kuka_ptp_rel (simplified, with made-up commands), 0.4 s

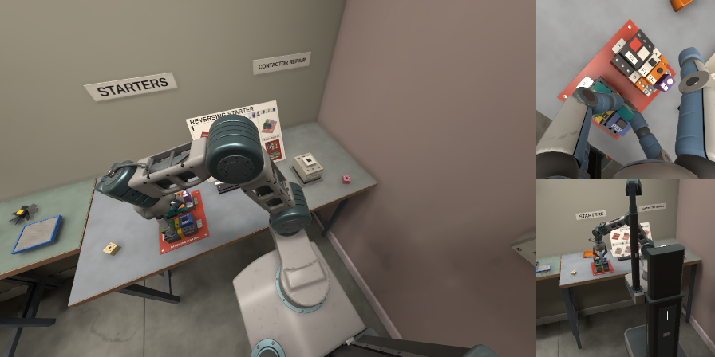R joints 8 -83 19 99 30 54 139, 442 329 133, 31 -1 -95, -2 -100 0, 17, tips 0 -17 156, 99 0 155, 0 19 157, -98 0 156. Torso joints 590. Base. Camera 10 133 696, 58 -25 -78, -40 -92 0

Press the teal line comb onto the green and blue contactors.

PTP_REL {A1 -0.95, A2 1.55, A3 3.01, A4 -0.68, A5 -0.54, A6 0.20, A7 -0.14}
GRIP(2.1)
